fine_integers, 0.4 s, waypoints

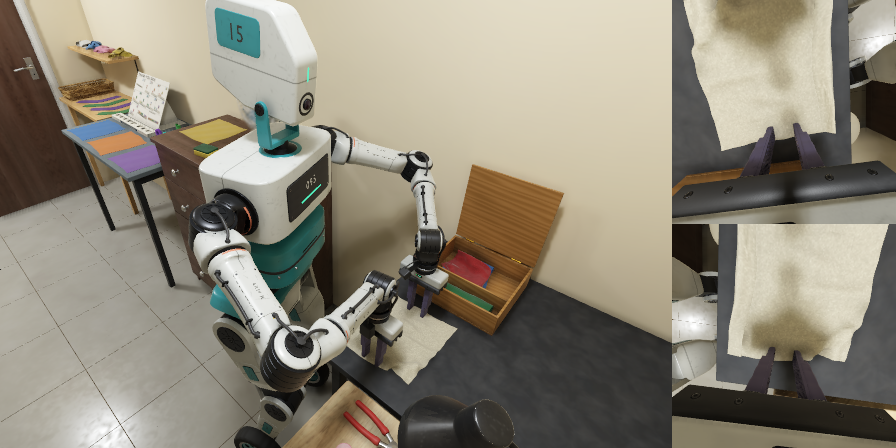R 366 -96 14, -1 0 -100, 96 -29 -1, 33. L 430 117 14, 0 0 -100, -96 29 0, 35. Base. Camera 546 -701 883, -35 74 -58, 90 43 0
36605,-9647,1364,-25226,-18626,159,3272,42977,11721,1394,-18661,25255,80,3497,0,0,0

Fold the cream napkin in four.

36602,-9647,1165,-25209,-18631,190,3273,42981,11724,1177,-18662,25255,80,3197,1,0,4
